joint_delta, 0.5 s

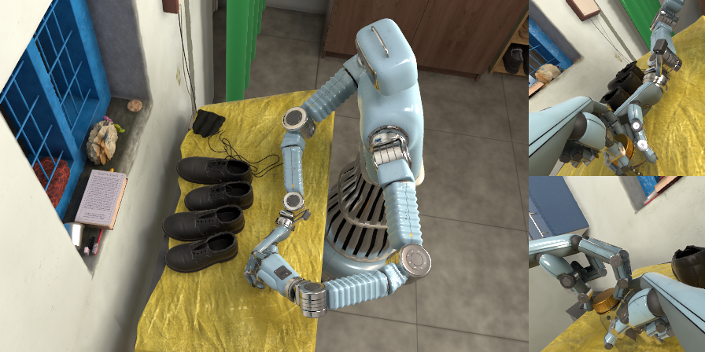R joints 83 -12 -79 64 -15 -27 151, 421 492 767, -41 83 -38, 88 47 6, 44, tips 15 62 128, 25 122 128, 7 123 128, -10 65 58, -22 62 51. L joints -15 79 41 81 126 -82 -71, 423 495 817, 0 0 -100, -64 77 0, 37, tips 16 -63 128, 25 -116 127, 6 -118 127, -9 -62 63, -21 -61 54. Torso joints 197. Camera 519 1062 2195, -4 -55 -84, -100 -4 7

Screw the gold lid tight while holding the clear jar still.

R500500501504499500500485t500516497i499483497m500483496r500500500l501500500 L772589201301565301255484t501479496i498515498m500516497r500498495l500499496 T499
